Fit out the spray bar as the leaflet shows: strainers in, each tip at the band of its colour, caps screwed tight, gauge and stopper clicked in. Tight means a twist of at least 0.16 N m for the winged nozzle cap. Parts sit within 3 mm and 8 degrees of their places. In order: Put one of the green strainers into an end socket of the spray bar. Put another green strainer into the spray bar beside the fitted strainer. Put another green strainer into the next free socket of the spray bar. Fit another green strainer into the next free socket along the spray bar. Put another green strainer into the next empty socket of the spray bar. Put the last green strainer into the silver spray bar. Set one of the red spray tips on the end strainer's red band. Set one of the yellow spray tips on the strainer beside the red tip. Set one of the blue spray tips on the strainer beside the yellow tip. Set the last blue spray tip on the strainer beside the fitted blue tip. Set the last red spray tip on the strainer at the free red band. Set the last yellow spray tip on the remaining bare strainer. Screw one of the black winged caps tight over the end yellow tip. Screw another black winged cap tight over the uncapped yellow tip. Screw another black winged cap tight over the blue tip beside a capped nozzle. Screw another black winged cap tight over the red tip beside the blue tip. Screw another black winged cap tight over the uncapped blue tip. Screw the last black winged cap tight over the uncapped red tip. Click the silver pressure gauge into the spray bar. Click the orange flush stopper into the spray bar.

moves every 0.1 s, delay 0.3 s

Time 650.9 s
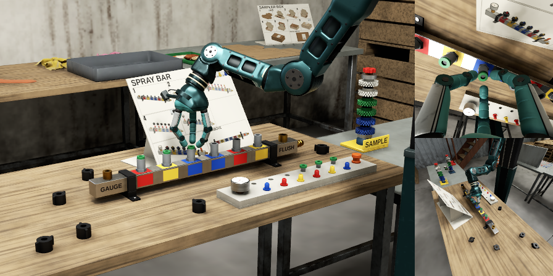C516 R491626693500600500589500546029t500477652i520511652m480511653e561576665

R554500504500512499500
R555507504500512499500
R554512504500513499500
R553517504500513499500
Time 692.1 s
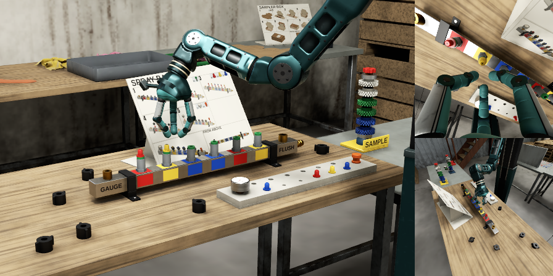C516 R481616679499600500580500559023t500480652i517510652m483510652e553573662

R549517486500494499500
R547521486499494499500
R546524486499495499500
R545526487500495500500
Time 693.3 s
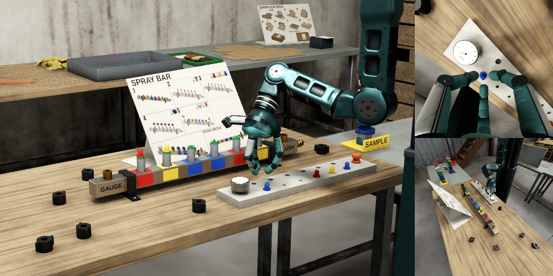C516 R537637661500600500565500576023t500480652i518510652m483510652e603588637

hold
hold
R500500500
hold
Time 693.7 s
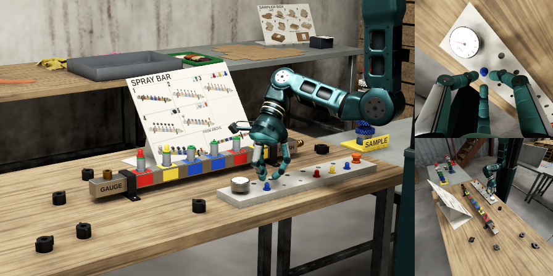C516 R540640660500600500564500577023t500480652i518510652m483510652e605587635

hold
R500507501
R500514501t500501500i498499500m502499500
R500515500t500504500i496498500m503498500
R501513500
R500509500i496498500m504498500
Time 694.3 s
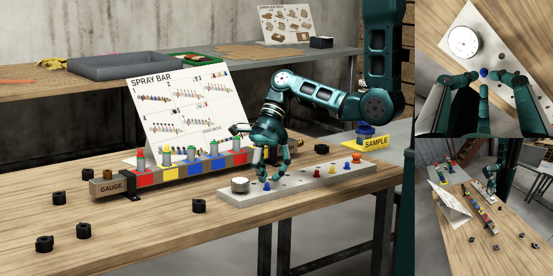C516 R540642660500600500564500577023t500480652i518510652m483510652e605587635

R500504500t500504500i496498500m504498500
Ri496498500
Rt500504501i496498500m504498500
Rt500500501i499500500m501499500
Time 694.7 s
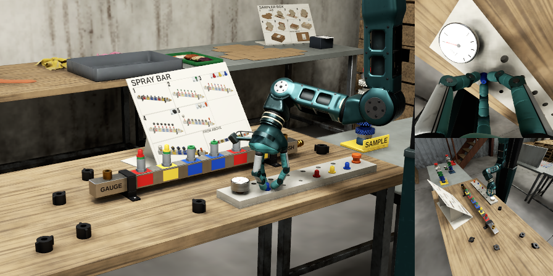C516 R540647660500600500564500577015t500484652i514508652m487508652e605587635

Rt500502498i496497497m504498497
Rt500506496i492495495m508495495
R500495500t500508495i489494493m511494493
R499488501m510494495
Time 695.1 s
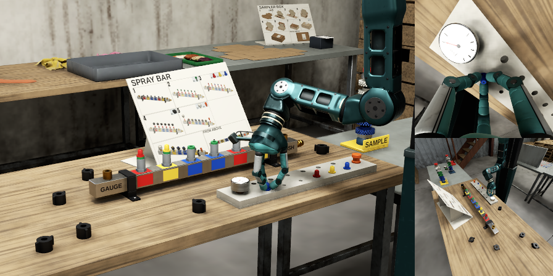C516 R540647660500600500564500577011t500486653i512507653m488507653e605587635

R494479504t500507497i491494495
R487472508
R475469515
R465470521
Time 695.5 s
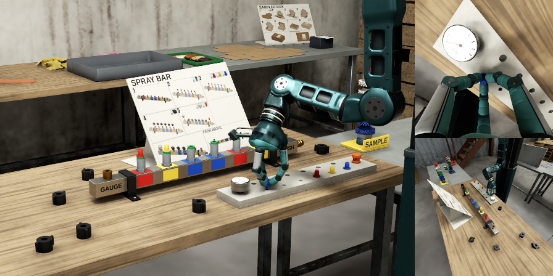C516 R540643660500600500564500577008t500487651i510506652m490506652e605587635

R458474525
R455479527
R454483528
R453485529
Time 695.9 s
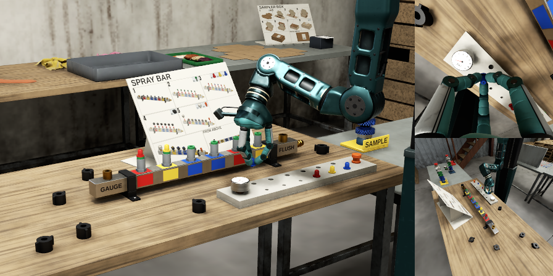C516 R528630667500600500564500577008t500487652i511506652m490506652e595588643

R453488529
R454491528
R458494525
R465495522
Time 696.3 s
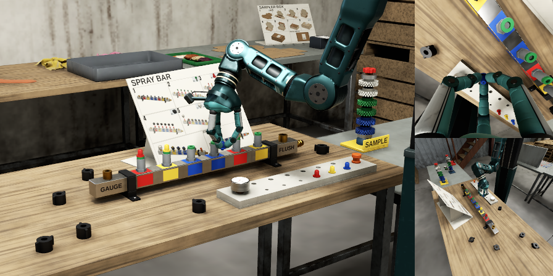C516 R509623680501600500564500577008t500487652i511506652m490506652e575583656

R476497515
R486498509
R494499504
R498499502
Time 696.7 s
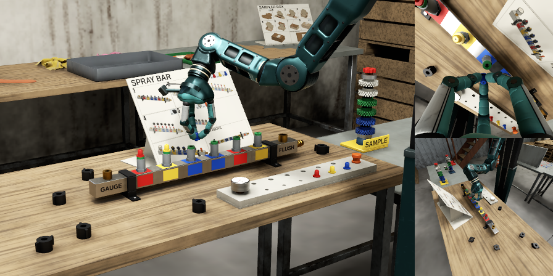C516 R492621691501600500564500577008t500487652i511506652m490506652e558574667

hold
hold
hold
hold
hold
